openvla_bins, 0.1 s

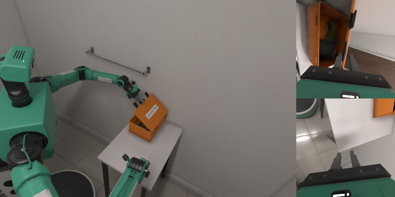R -26 408 950, 11 50 86, 47 -79 39, 30. L -51 26 1314, 65 74 19, 62 -37 -70, 22. Base. Camera 1063, 10 -79 -61

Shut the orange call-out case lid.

128 128 128 128 128 128 70 127 129 129 127 129 127 50 128 128 128
